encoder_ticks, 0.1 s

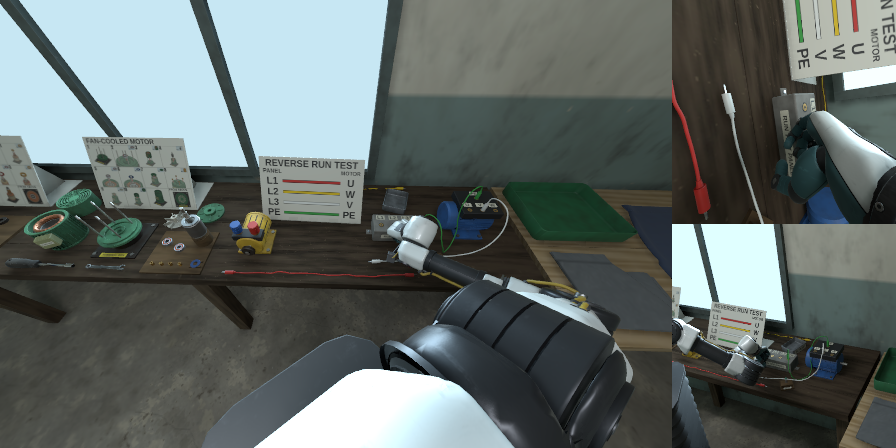R joints -27 52 109 14 -55 18, 326 -504 863, -14 -42 -90, 99 2 -16, 8, tips 17 30 106, 18 63 108, 6 43 74, -10 40 66, -21 39 59. Torso joints 427. Base. Head -33 49. Camera 57 -48 1526, 55 -35 -76, -54 -84 0
1743,2643,3292,2204,1417,2258,8,17,30,106,18,63,108,6,43,74,-10,40,66,-21,39,59,427,0,0,2048,1677,2606

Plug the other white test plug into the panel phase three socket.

1714,2650,3290,2195,1482,2390,9,17,30,106,18,63,108,6,44,74,-10,40,66,-21,39,59,427,0,0,2048,1677,2606
